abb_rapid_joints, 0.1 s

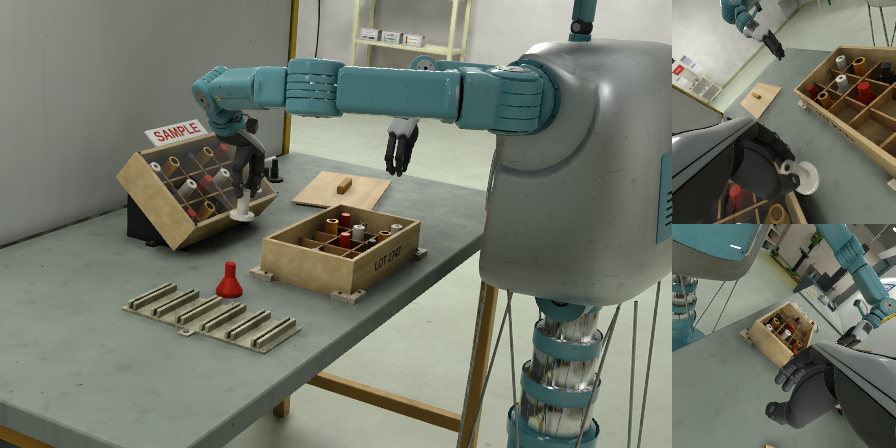R joints 81 38 -77 87 108 -71 -58, 487 -122 132, 0 0 -100, -18 98 0, 26, tips 15 26 124, 23 67 125, 6 67 125. L joints 97 40 -103 57 128 -66 -73, 584 272 126, -2 9 -100, -18 98 9, 15, tips 15 -32 124, 24 -62 126, 7 -63 125. Torso joints 310. Base. Camera -604 1565 628, 57 -76 -30, -78 -61 8
T_ROB_R: MoveAbsJ [80.9,38.3,-77.1,86.8,108.0,-70.7,-58.3], vmax, fine, tool0;
T_ROB_R: g_MoveTo 25.6;
T_ROB_R: Set_thumb [15.1,26.3,124.3];
T_ROB_R: Set_index [23.4,67.0,124.8];
T_ROB_R: Set_middle [6.4,66.7,124.9];
T_ROB_L: MoveAbsJ [96.8,39.8,-103.1,57.4,127.9,-66.2,-72.5], vmax, fine, tool0;
T_ROB_L: g_MoveTo 15.4;
T_ROB_L: Set_thumb [15.1,-32.4,124.0];
T_ROB_L: Set_index [23.8,-62.5,125.7];
T_ROB_L: Set_middle [6.8,-63.0,124.9];
Set_torso [309.7];
Set_base [0.0,0.0,0.0];

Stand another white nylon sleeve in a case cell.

T_ROB_R: g_MoveTo 25.4;
T_ROB_R: Set_thumb [15.2,25.8,124.3];
T_ROB_R: Set_index [23.9,66.6,124.7];
T_ROB_R: Set_middle [6.4,66.1,124.9];
T_ROB_L: MoveAbsJ [98.2,42.0,-102.6,61.2,127.3,-68.4,-73.5], vmax, fine, tool0;
T_ROB_L: g_MoveTo 0.3;
T_ROB_L: Set_thumb [16.1,-40.7,121.6];
T_ROB_L: Set_index [23.0,-58.1,124.6];
T_ROB_L: Set_middle [6.6,-58.9,123.1];
Set_base [0.0,0.1,0.0];
